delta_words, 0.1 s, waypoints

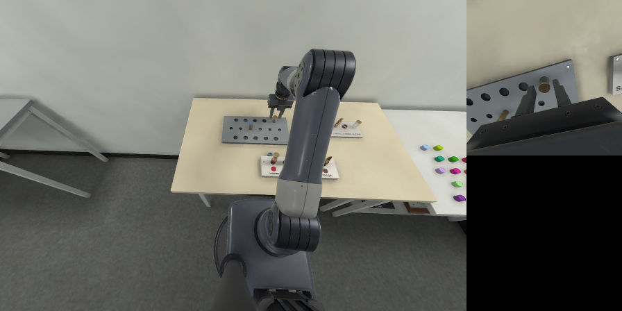R 225 609 596, 0 100 0, 100 0 -4, 37. Base. Camera 664, 0 87 50, 100 0 0

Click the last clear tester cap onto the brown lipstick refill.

R right 1 down 20 tipaway 0 B500500500
